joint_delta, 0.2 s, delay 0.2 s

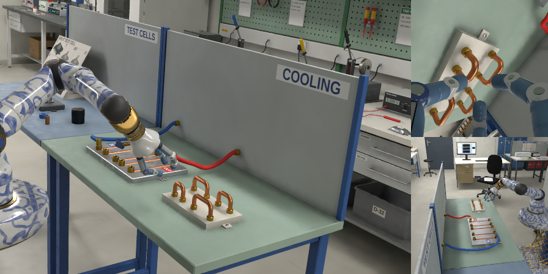R joints -50 68 -98 129 110 84 -96, 547 -65 124, 65 13 -75, 73 15 67, 34, tips 0 -25 146, 21 13 147, -21 13 147. Torso joints 512. Base. Camera -18 -1447 679, 43 86 -29, 90 -42 8

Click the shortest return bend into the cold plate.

R540525568452554468504501i500500500m500500500
